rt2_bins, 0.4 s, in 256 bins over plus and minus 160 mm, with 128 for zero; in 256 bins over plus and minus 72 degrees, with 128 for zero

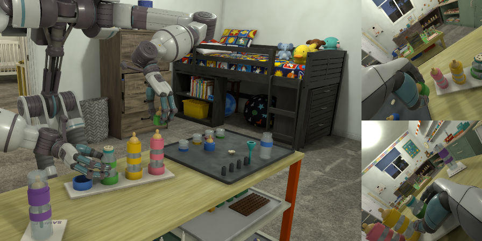R 590 -144 74, 64 73 -25, 75 -66 -1, 62, tips 21 17 153, 30 100 154, 6 100 154. L 580 95 190, 0 0 -100, -100 2 0, 38, tips 22 -28 153, 30 -85 154, 6 -88 154. Base. Camera 1442 -705 509, -66 70 -27, 72 69 4

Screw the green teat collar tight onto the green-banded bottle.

0 128 128 128 128 128 128 120 128 128 128 128 128 128 128 128 128 120 53 138 128 128 128 205 128 128 128 128 128 128 128 128 128 128 128 128
